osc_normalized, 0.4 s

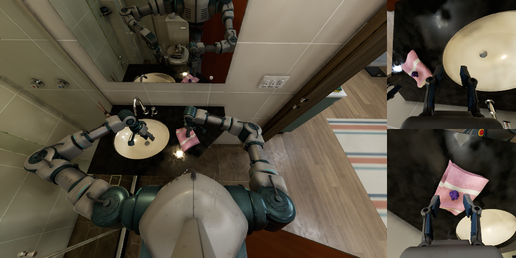R 447 20 984, 0 0 -100, -83 55 -1, 52. L 385 284 1023, -5 -21 -98, 26 94 -21, 39. Base. Head 0 62. Camera 53 6 1771, 47 0 -88, 0 -100 0

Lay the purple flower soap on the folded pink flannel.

[-0.164, -0.524, 0.192, -0.007, 0.005, -0.142, -0.08, 0.000, -0.002, 0.001, 0.000, 0.000, 0.000, 0.18, 0.000, 0.000, 0.000, 0.000, 0.000]
